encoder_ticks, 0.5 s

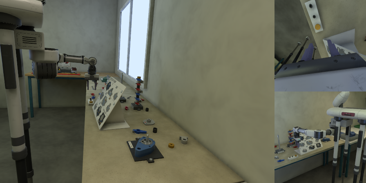R joints -99 97 91 107 -97 -88 -82, 580 341 154, -1 -1 -100, 96 -28 0, 48. Torso joints 667. Base. Camera 214 -986 456, 51 83 -22, 86 -50 7
925,3150,3080,3262,942,1050,1120,48,667,0,0,2048

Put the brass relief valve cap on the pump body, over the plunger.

942,3091,3167,3189,1020,1120,1125,48,661,0,0,2048
